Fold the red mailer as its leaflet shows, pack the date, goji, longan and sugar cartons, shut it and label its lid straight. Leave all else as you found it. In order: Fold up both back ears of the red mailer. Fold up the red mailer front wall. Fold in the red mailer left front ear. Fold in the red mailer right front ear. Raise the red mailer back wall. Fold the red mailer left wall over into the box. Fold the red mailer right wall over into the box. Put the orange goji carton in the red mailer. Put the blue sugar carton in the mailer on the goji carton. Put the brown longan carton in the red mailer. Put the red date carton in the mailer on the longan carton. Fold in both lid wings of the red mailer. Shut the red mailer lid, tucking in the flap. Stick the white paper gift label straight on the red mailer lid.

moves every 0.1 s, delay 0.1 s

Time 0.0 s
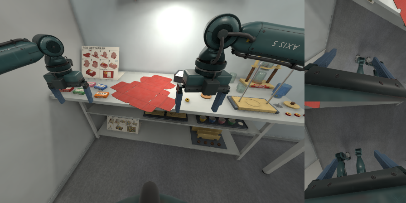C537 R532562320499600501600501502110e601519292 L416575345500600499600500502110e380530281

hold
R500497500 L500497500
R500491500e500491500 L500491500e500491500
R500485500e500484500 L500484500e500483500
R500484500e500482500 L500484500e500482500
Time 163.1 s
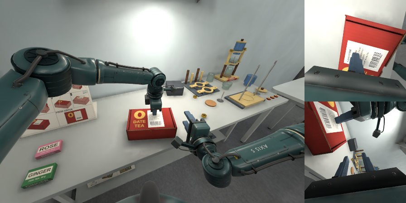C537 R532584336491513599499401513040e607552291 L499602356499599514508514401000e439525309

L500504500
L500500500
L500495497
L501492486e495488497
L501493477e493483495
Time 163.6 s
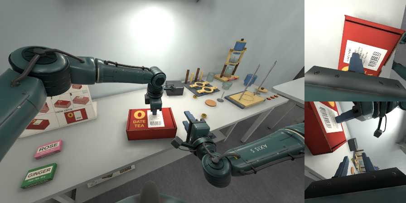C537 R532584336492514599499401513040e607552291 L499600354499599514508514401000e439525308

L501500483e495492497
L501506494
L500509499
L500509500
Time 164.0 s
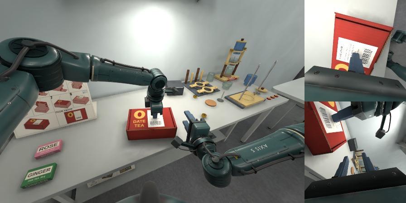C537 R532584336491513599499401513040e607552291 L499600349499599514508514401000e437521307

L500506500
hold
L500500500
L501495498
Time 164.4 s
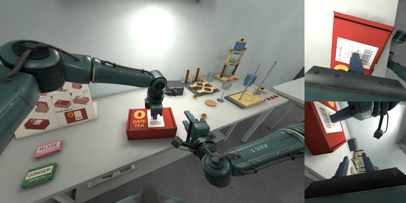C537 R532584336492513599499401513040e607552291 L499601349499599514508514401000e437522308

L501492487
L502493477
L501500482
L500506494
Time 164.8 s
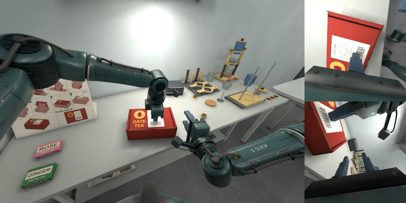C537 R532584336491513599499401513040e607552291 L500599342499599514508514401000e435519307

L500510500e503501501
L501509500
L500505500
L500505500
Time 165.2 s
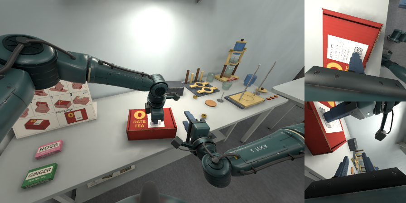C537 R532584336492513599499401513040e607552291 L500602342499599514508514401000e436520307

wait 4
R500501501
hold
hold
R500500501
hold
L500502500500500500540
L499486500500500500540
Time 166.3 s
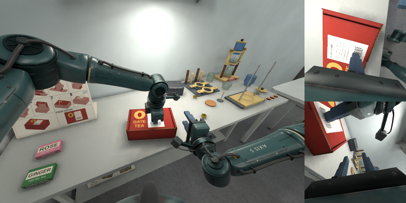C537 R532585336492513599499401513040e607552291 L500602342499599514508514401000e436520307

L496469498500500500540
L486463495500500500540
L475469492500500500540e473480488
L466479491500500500540e466484487
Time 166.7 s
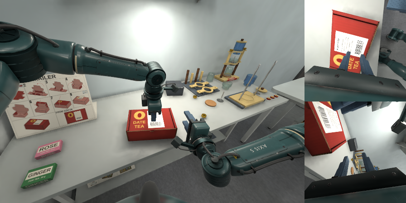C537 R532584336491513599499401513040e607552291 L494588340499599514508514401039e428512303

L461488489e462489486
L458492488e460492484
L459493488e461495483
L459493488e462496481
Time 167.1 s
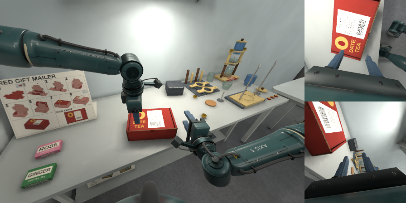C537 R532584336491513599499401513040e607552291 L476583335499599514508515401070e411508296

L462494489e465498480
L476496493e479500487
hold
hold
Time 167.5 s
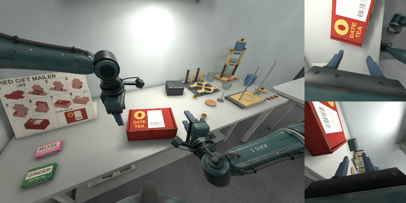C537 R532584336491513599499401513040e607552291 L466581332499599514508514401070e401508291

hold
R500500500
hold
hold
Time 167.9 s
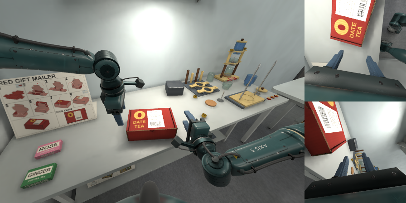C537 R532584336492513599499401513040e607552291 L466582332499599514508514401070e401508291

hold
hold
hold
hold
